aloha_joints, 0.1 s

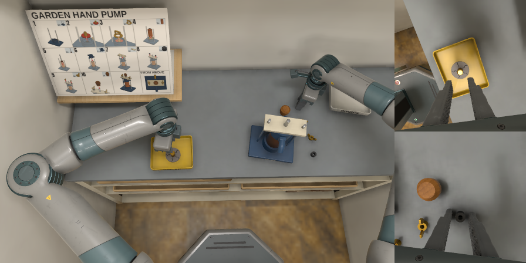R joints 93 31 -112 70 -80 71 -29, 734 -265 814, 0 0 -100, 92 -40 0, 34. L joints 97 51 -95 118 94 -88 -33, 530 253 936, 0 0 -100, 98 -18 0, 32. Torso joints 653. Base. Camera 208 165 1916, 35 -1 -94, -2 -100 0
[1.700, 0.888, -1.657, 2.065, 1.646, -1.540, -0.580, 0.25, 1.624, 0.539, -1.957, 1.223, -1.401, 1.246, -0.510, 0.26, 0.653, 0.000, 0.000, 0.000]

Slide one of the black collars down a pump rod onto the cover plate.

[1.700, 0.888, -1.657, 2.065, 1.646, -1.540, -0.580, 0.25, 1.624, 0.540, -1.956, 1.222, -1.400, 1.248, -0.512, 0.07, 0.653, 0.000, 0.000, 0.000]
